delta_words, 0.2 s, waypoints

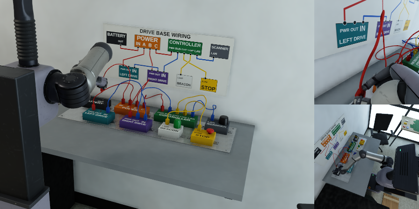R -259 613 1689, -4 74 67, 100 0 6, 3, tips 13 28 104, 14 49 105, 5 38 53, -8 36 47. Base. Camera 735, 2 38 92, 100 -5 0

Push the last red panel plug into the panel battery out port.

R right 2 down 35 away 13 tipaway 1 close 3t503524489i504476488m500500500r500500500 B500500500
